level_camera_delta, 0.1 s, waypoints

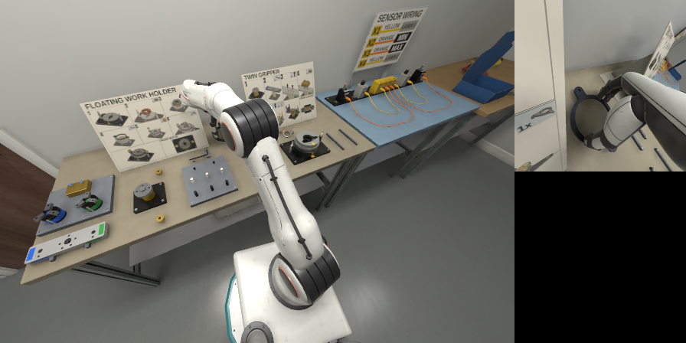R -174 581 745, 0 100 0, 59 0 81, 101, tips 21 6 177, 34 126 178, 9 131 178, -14 60 80, -31 59 72. Base. Camera 1478, 0 78 62, 100 0 0

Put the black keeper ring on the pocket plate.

R555450463500531500485t502539496i498481500m499482498r500500500l501500500 B500500500
